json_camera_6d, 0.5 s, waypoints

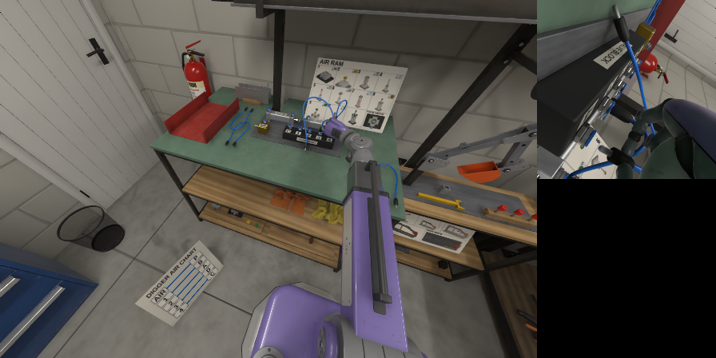R 299 -251 820, 35 -61 71, -94 -27 22, 0, tips 18 36 105, 23 58 104, 7 32 69, -8 29 63, -17 31 56. Base. Head 20 50. Camera 1394, 0 -64 -77
{"arm": {"position": [0.299, -0.251, 0.820], "rotation": [-0.058, 0.745, 0.664, -0.936, -0.272, 0.222], "gripper": 0.000, "thumb": [0.018, 0.036, 0.105], "index": [0.023, 0.058, 0.104], "middle": [0.007, 0.032, 0.069], "ring": [-0.008, 0.029, 0.063], "little": [-0.017, 0.031, 0.056]}, "base": [0.000, 0.000, 0.000], "head": [0.350, 0.874]}

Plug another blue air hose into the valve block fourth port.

{"arm": {"position": [0.299, -0.251, 0.821], "rotation": [-0.059, 0.745, 0.665, -0.936, -0.272, 0.222], "gripper": 0.000, "thumb": [0.019, 0.044, 0.098], "index": [0.021, 0.048, 0.098], "middle": [0.007, 0.032, 0.070], "ring": [-0.008, 0.029, 0.062], "little": [-0.017, 0.031, 0.057]}, "base": [0.000, 0.000, 0.000], "head": [0.350, 0.873]}
